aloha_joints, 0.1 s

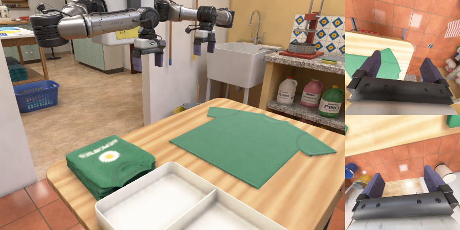R joints 81 47 -80 120 87 -96 72, 446 -192 249, 0 0 -100, 0 -100 0, 94. L joints 80 52 -79 129 87 -97 76, 400 205 248, 0 0 -100, 0 100 0, 94. Torso joints 385. Base. Camera 1205 -800 482, -65 64 -42, 69 72 1
[1.396, 0.910, -1.371, 2.251, 1.526, -1.685, 1.329, 1.00, 1.422, 0.827, -1.394, 2.089, 1.515, -1.679, 1.250, 1.00, 0.385, 0.000, 0.000, 0.000]

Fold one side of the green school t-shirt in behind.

[1.403, 0.909, -1.365, 2.250, 1.536, -1.692, 1.329, 1.00, 1.428, 0.826, -1.388, 2.091, 1.524, -1.686, 1.252, 1.00, 0.362, 0.000, 0.000, 0.000]
